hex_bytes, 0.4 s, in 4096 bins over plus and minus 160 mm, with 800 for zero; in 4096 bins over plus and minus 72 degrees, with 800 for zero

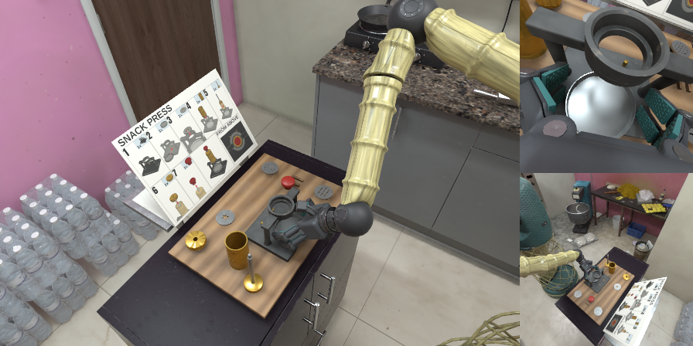R 39 829 591, -60 68 43, 58 0 82, 109. Camera 901, -4 72 69, 100 5 0

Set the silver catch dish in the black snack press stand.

7D57FA79F800800800001
